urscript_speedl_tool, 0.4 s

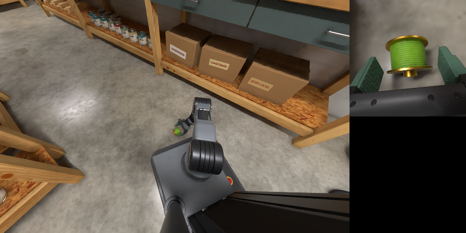R 36 968 458, -71 62 -33, -42 0 91, 94. Base. Head -22 58. Camera 1029, 0 85 53, 100 0 0

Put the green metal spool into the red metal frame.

speedl(in_tool([-0.045, 0.000, 0.035, 0.00, 0.00, 0.00]), a=5)
rq_move(1)
set_base([0.000, 0.000, 0.000])
set_head([0.00, 0.00])
